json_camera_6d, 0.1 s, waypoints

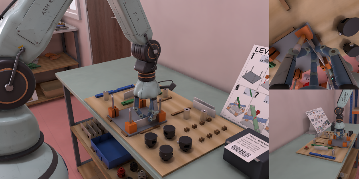R 49 102 892, 5 93 37, -45 35 -82, 4, tips 0 -10 145, 9 5 145, -8 3 144. Base. Camera 517, -3 -91 -42
{"arm": {"position": [0.049, 0.102, 0.892], "rotation": [0.890, 0.127, -0.437, -0.452, 0.352, -0.819], "gripper": 0.004, "thumb": [0.000, -0.010, 0.145], "index": [0.009, 0.005, 0.145], "middle": [-0.008, 0.003, 0.144]}, "base": [0.000, 0.000, 0.000]}

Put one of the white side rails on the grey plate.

{"arm": {"position": [0.049, 0.102, 0.892], "rotation": [0.887, 0.132, -0.442, -0.459, 0.347, -0.818], "gripper": 0.000, "thumb": [0.000, -0.010, 0.144], "index": [0.007, 0.004, 0.144], "middle": [-0.007, 0.004, 0.143]}, "base": [0.000, 0.000, 0.000]}
